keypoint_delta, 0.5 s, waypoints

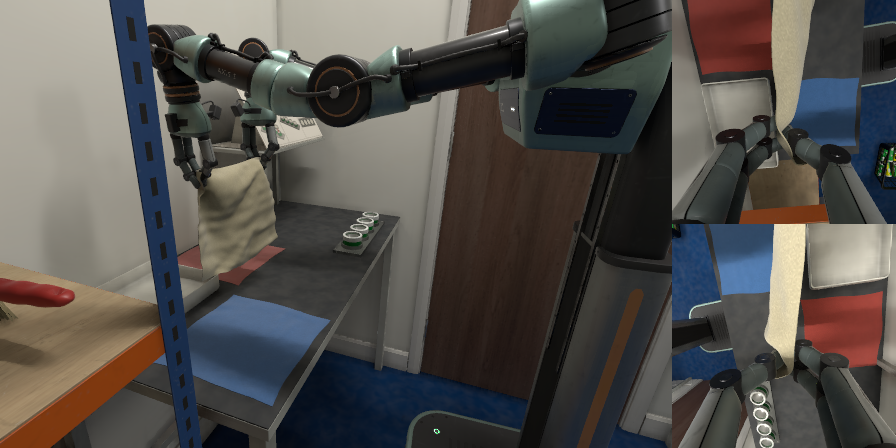R -175 164 863, 3 99 -15, -91 9 41, 0, tips 0 -5 144, 12 1 147, -12 0 147. L -261 169 704, 7 99 13, 88 0 -47, 0, tips 0 1 145, 12 -5 147, -12 -1 145. Base. Camera 1216, 1 34 94, 100 -3 0

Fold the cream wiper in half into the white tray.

R499500498503500501504501503t500526483i500477485m500477486 L500494504497500491497500491t500472480i500524486m500521488 B500500500
